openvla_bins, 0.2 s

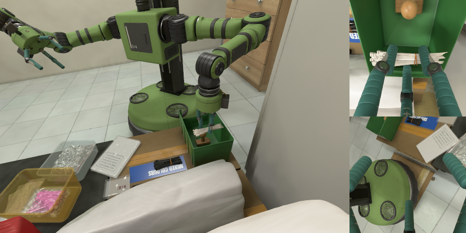R -444 -204 614, 77 63 10, -43 63 -65, 102. L 121 36 599, 10 78 62, 73 -48 48, 36. Camera 834, -10 -78 -62

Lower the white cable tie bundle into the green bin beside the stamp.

128 128 128 128 128 128 255 129 141 138 128 128 128 0
